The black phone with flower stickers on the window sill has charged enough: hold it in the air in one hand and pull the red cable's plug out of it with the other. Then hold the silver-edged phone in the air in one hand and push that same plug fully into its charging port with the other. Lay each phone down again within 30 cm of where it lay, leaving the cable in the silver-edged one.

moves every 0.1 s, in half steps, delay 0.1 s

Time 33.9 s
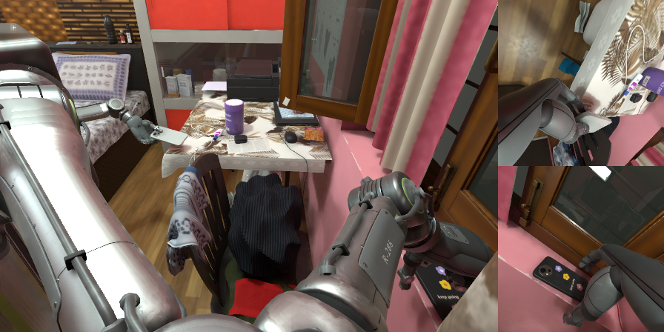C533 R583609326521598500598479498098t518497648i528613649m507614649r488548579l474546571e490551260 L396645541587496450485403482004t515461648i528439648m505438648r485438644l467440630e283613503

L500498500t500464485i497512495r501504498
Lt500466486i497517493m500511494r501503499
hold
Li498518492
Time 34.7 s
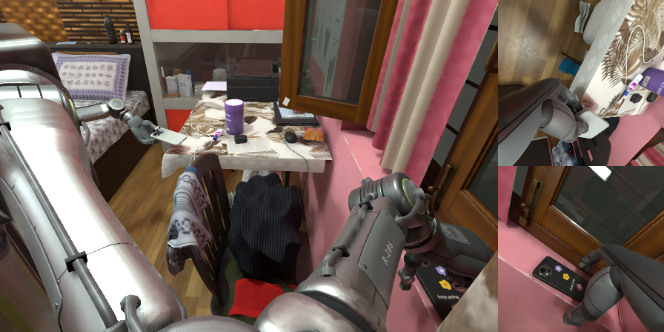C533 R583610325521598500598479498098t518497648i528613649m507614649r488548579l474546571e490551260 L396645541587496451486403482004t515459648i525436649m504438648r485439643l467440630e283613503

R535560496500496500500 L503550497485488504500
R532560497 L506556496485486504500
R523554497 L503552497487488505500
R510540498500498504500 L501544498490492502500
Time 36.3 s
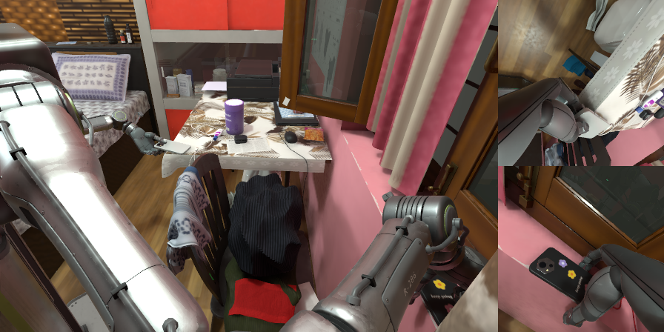C533 R588622325505600500600495501098t518497648i528613649m507614649r488548579l474546571e494568267 L397660541591495460491401492004t516460648i525437649m504438648r485439643l467440630e288621497

Rt500505500i500495500m500497500 Lt501491498i500504499m500503499r500501500
Rt500505500i500495500m500494501 Lt500501500i500499500m500499500r500499500
Rt500505500i500501500 Ll500499500
Rt500505500 Li500498500m500499500r500499500l500498500
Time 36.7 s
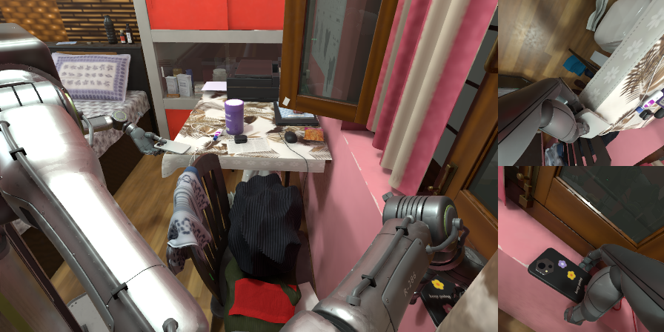C533 R588622325504600500600496501091t518502648i528609649m508613649r488548579l474546571e494568267 L397660541591495460491401492007t516462649i525437649m504437649r485439643l467440630e288621497

Rt500505500 Lt500499499m500499500r500498500
Rt500504500m500495500 Lt500501499i500495500m500497500r500496500l500496500
Rt500504500m500499500 Lt501504499i500489500m500491500r500490500l500494500
Rt500504500 Lt502507499i500483500m500488500r500487501l500489500
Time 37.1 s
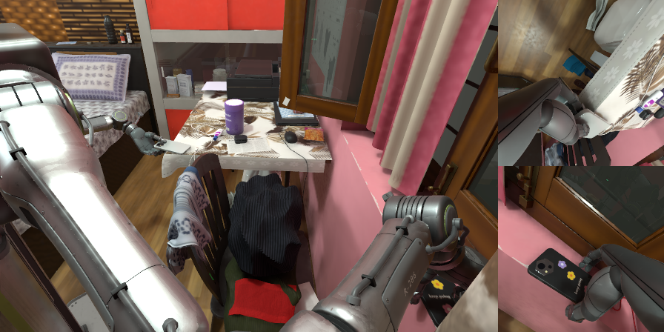C533 R588622325505600500600495501087t518507648i528612649m508612649r488548579l474546571e494568267 L397660541591495460491401492010t515463648i525436648m504435649r485436643l467437630e288621497

Rt500504500 Lt502508500i500478501m500487500r500486501l501486500
Rt500504500 Lt501508501i499473502m500488501r500488501l500485500
Rt500503500 Lt501504501i499477502r500491501
Rt500503500m500499500 Lt500501500i500482501r500495500l500491500
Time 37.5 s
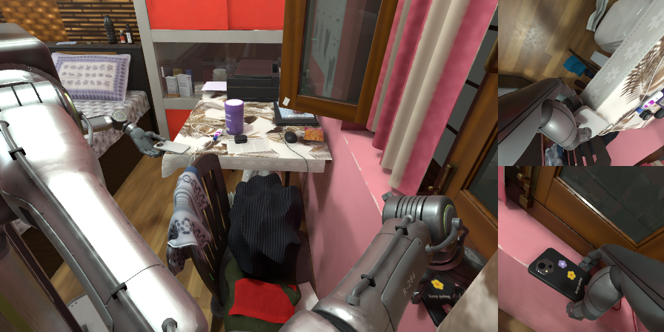C533 R587622325504600500600496501083t518512648i528612649m507613649r488548579l474546571e494568267 L397660541591495460491401492036t517472648i524417647m504419649r485419644l467420630e288621497

Rt500503500 Li501487501r500498500
Rt500503500 L503498497t500499500i501491502
Rt500503500m500499501 Li501494502
Li502496502
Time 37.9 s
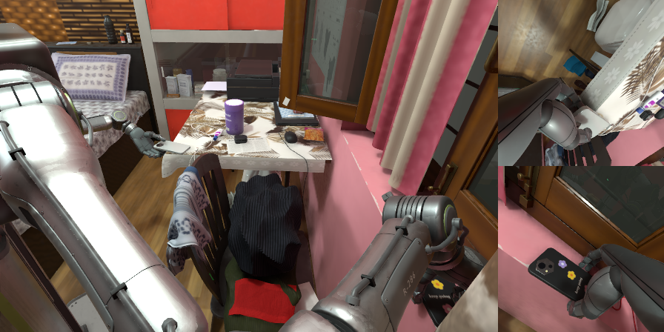C533 R587622325504600500600496501080t518515648i528612649m507614648r488548579l474546571e494568267 L397660541592495460491401492041t518472648i524409648m504417649r485416645l467414630e288621497

Rt500498500 Li502497502
Rt500506499i500495500m500494500r500500499 Li502498502
Rt501520497i499489501m500488500r500500497l501501497 Li502499502
Rt502533493i499482501m500481499r500500496 Li502500501
Rt503534492i499480501m500481499l501501497 Li502501501
